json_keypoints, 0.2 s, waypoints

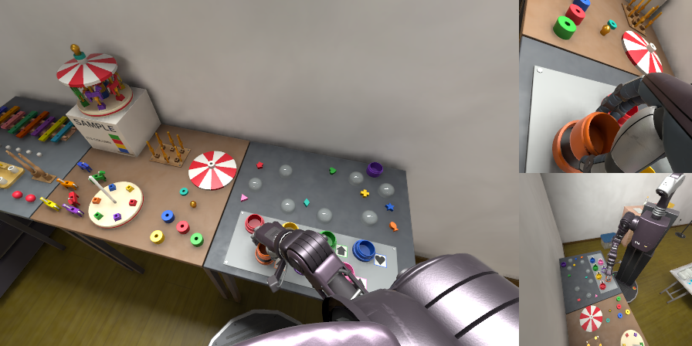R 308 -113 58, 0 1 -100, 94 34 1, 41, tips 13 12 104, 21 65 105, 5 66 105, -9 35 47, -18 35 43. Base. Head -20 54. Camera 118 -27 679, 55 -20 -81, -34 -94 0
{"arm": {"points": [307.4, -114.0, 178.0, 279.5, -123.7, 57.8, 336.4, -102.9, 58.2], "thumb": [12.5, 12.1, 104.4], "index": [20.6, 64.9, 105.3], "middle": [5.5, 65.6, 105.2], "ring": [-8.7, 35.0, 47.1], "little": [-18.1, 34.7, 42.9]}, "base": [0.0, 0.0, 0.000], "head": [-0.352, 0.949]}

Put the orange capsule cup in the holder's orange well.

{"arm": {"points": [308.0, -115.2, 165.0, 287.0, -122.3, 44.9, 329.9, -106.6, 45.2], "thumb": [13.3, 27.8, 101.5], "index": [19.7, 57.3, 104.2], "middle": [5.2, 57.2, 103.2], "ring": [-8.4, 34.8, 47.2], "little": [-17.8, 34.7, 42.8]}, "base": [-0.1, 0.0, 0.000], "head": [-0.350, 0.947]}
